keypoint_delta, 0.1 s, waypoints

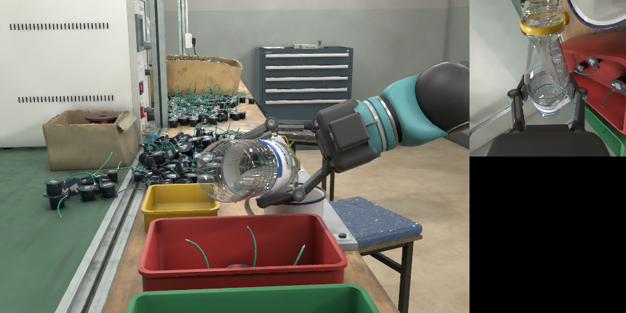R 22 161 570, -94 34 -4, 33 87 -37, 61. Camera 1060, 0 24 97, 100 1 0

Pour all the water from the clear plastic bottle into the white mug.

R495487512504509512497488488
